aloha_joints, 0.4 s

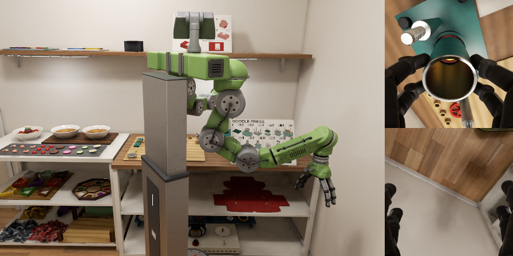R joints 37 -23 73 68 110 160 -18, 379 -422 926, 0 0 -100, 0 100 0, 126, tips 18 -74 147, 18 74 147, -18 74 147, -18 -74 147. L joints 29 43 34 36 120 149 127, 591 484 1016, 0 0 -100, -80 -60 0, 47, tips 19 33 146, 18 -31 146, -18 -31 146, -18 33 146. Torso joints 723. Base. Camera -572 -1002 1522, 49 82 -30, 86 -51 1
[0.513, 0.750, 0.597, 0.628, 2.086, 2.592, 2.209, 0.37, 0.019, 0.033, 0.146, 0.018, -0.031, 0.146, -0.018, -0.031, 0.146, -0.018, 0.033, 0.146, 0.652, -0.407, 1.265, 1.184, 1.911, 2.792, -0.312, 1.00, 0.018, -0.074, 0.147, 0.018, 0.074, 0.147, -0.018, 0.074, 0.147, -0.018, -0.074, 0.147, 0.723, 0.000, 0.000, 0.000]

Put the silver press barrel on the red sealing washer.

[0.513, 0.738, 0.561, 0.662, 2.112, 2.560, 2.236, 0.26, 0.018, 0.008, 0.138, 0.020, 0.007, 0.129, -0.016, 0.007, 0.130, -0.016, -0.009, 0.128, 0.653, -0.407, 1.264, 1.185, 1.913, 2.791, -0.312, 1.00, 0.018, -0.074, 0.147, 0.018, 0.074, 0.147, -0.018, 0.074, 0.147, -0.018, -0.074, 0.147, 0.723, 0.000, 0.000, 0.000]
